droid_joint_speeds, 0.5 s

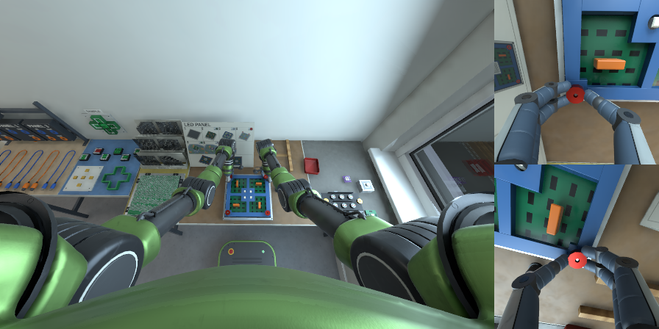R joints -14 30 43 -5 -112 -7, 538 -115 899, 1 0 -100, 93 37 1, 17, tips 0 -18 144, 12 15 145, -12 16 146. L joints -13 31 42 6 -111 8, 541 106 900, 1 -1 -100, -100 9 -1, 17, tips 0 18 145, 12 -17 146, -12 -16 146. Torso joints 827. Base. Head 0 60. Camera 102 1 1815, 50 0 -87, 0 -100 0

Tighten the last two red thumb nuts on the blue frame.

[0.23, -0.29, 0.47, 1.07, 0.44, 1.85, 0.98, 0.000, 0.000, 0.000, 0.000, 0.000, 0.000, 0.000, 0.000, 0.000, -0.23, -0.31, 0.50, -1.08, 0.42, -1.86, 0.98, 0.000, 0.000, 0.000, 0.000, 0.000, 0.000, 0.000, 0.000, 0.000, 0.000, 0.000, 0.000, 0.000, 0.00, 0.00]
